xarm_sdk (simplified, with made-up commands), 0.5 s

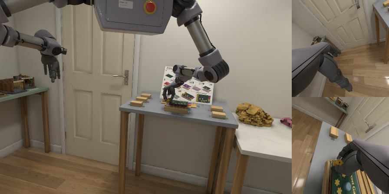R 362 -349 77, -1 0 -100, 82 57 -1, 17, tips 15 31 124, 22 64 125, 5 63 125, -12 41 57, -27 38 53. L 291 342 216, 0 0 -100, -100 0 0, 96, tips 15 12 123, 26 -105 124, 5 -106 125, -16 -106 122, -40 -102 103. Base. Camera -815 146 400, 93 -26 -24, -26 -96 7
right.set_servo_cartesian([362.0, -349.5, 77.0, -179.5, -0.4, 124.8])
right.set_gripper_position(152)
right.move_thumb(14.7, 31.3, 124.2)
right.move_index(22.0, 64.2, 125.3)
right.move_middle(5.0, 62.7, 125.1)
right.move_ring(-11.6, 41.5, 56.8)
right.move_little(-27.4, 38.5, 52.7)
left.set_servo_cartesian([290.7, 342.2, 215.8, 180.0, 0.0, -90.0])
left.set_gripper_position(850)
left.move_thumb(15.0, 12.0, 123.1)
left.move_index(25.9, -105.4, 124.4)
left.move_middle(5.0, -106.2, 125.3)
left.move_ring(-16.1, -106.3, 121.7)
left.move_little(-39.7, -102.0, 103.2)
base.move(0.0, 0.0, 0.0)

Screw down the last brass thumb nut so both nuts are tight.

right.set_servo_cartesian([364.6, -349.4, 76.9, -179.7, 0.1, 61.0])
right.set_gripper_position(20)
right.move_thumb(17.0, 47.5, 118.5)
right.move_index(21.0, 54.7, 122.6)
right.move_middle(5.0, 54.3, 122.2)
right.move_ring(-11.6, 42.5, 55.8)
right.move_little(-27.4, 39.5, 50.7)
left.set_servo_cartesian([291.2, 342.5, 216.1, 180.0, 0.0, -90.0])
base.move(0.1, -0.1, 0.0)
